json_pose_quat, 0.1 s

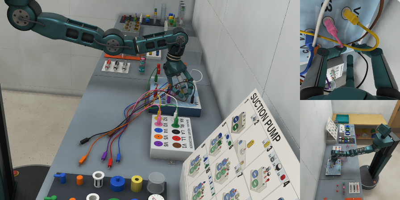R 711 -140 82, 40 -36 -84, 68 -50 54, 22, tips 0 -19 153, 17 10 152, -17 10 152. Base. Camera 242 -1289 705, 23 85 -48, 97 -22 9
{"arm": {"position": [0.711, -0.140, 0.082], "rotation": [0.259, 0.860, 0.426, 0.106], "gripper": 0.022, "thumb": [0.000, -0.019, 0.153], "index": [0.017, 0.010, 0.152], "middle": [-0.017, 0.010, 0.152]}, "base": [0.000, 0.000, 0.000]}

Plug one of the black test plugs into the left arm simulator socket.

{"arm": {"position": [0.711, -0.140, 0.102], "rotation": [0.260, 0.861, 0.425, 0.106], "thumb": [0.000, -0.019, 0.152]}}
